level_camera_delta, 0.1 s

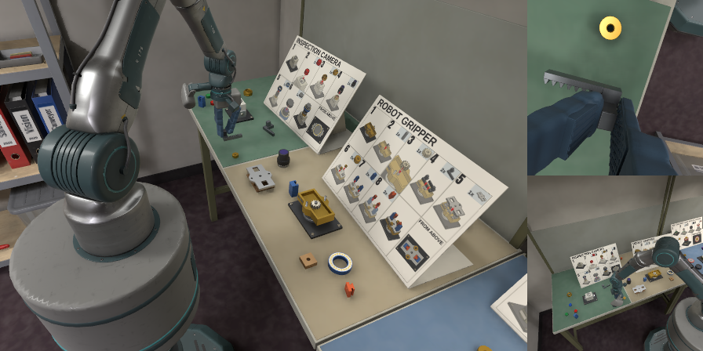R -142 638 1015, -5 100 1, -94 -5 -35, 12. Base. Camera 706, 0 63 77, 100 0 0

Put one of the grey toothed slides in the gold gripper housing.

R525467473502514499496 B500500500
